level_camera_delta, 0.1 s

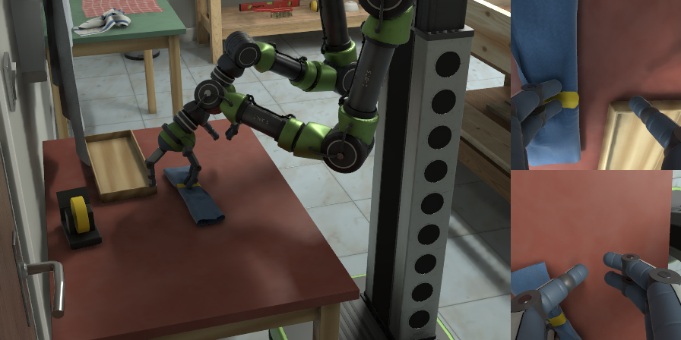R -98 804 1760, 5 100 0, 98 -5 16, 16, tips 0 -17 145, 12 16 147, -12 16 147. L -219 849 1580, -19 98 -7, -92 -20 -33, 72, tips 0 45 146, 12 -44 146, -12 -44 147. Base. Camera 1650, -1 46 89, 100 1 0

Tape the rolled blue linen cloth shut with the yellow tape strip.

R500500500500500500501t500500500i500500500m500501500 L501485501500500500501t500500500i500499501m500499500 B500500500
